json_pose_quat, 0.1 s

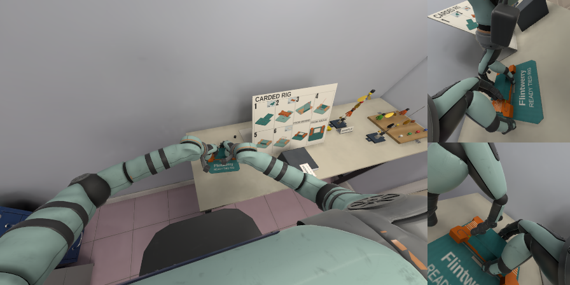R 439 -171 16, 9 20 -98, 100 -4 8, 53, tips 12 7 104, 17 75 105, 3 72 106. L 413 -102 44, 0 1 -100, -56 83 1, 47, tips 13 -7 104, 18 -61 104, 3 -72 105. Base. Head -15 51. Camera 97 -20 628, 56 -16 -81, -26 -97 2
{"right": {"position": [0.439, -0.171, 0.016], "rotation": [0.041, -0.713, -0.693, -0.102], "gripper": 0.053, "thumb": [0.012, 0.007, 0.104], "index": [0.017, 0.075, 0.105], "middle": [0.003, 0.072, 0.106]}, "left": {"position": [0.413, -0.102, 0.044], "rotation": [0.000, -0.293, 0.956, 0.007], "gripper": 0.047, "thumb": [0.013, -0.007, 0.104], "index": [0.018, -0.061, 0.104], "middle": [0.003, -0.072, 0.105]}, "base": [0.000, 0.000, 0.000], "head": [-0.260, 0.891]}

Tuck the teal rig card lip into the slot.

{"right": {"position": [0.438, -0.169, 0.017], "rotation": [0.041, -0.710, -0.695, -0.104], "gripper": 0.036, "thumb": [0.012, 0.009, 0.105], "index": [0.018, 0.068, 0.105], "middle": [0.004, 0.069, 0.105]}, "left": {"position": [0.414, -0.102, 0.042], "rotation": [0.002, -0.293, 0.956, 0.008], "gripper": 0.059, "index": [0.018, -0.086, 0.104]}}
